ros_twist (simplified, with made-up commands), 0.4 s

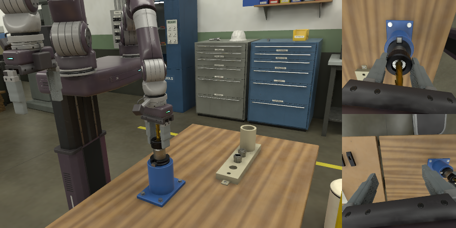R 166 -443 374, 0 1 -100, 0 100 1, 94. L 342 -189 183, 0 0 -100, -95 32 -1, 49. Base. Camera 693 -882 538, -38 87 -32, 92 39 -5

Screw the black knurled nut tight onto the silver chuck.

right_twist: {linear: {x: 0.000, y: 0.000, z: 0.000}, angular: {x: 0.00, y: 0.00, z: 0.00}}
right_gripper: {position: 0.094}
left_twist: {linear: {x: -0.001, y: 0.001, z: 0.000}, angular: {x: 0.00, y: -0.01, z: -1.20}}
left_gripper: {position: 0.039}
cmd_vel: {linear: {x: 0.000, y: 0.000}, angular: {z: 0.000}}
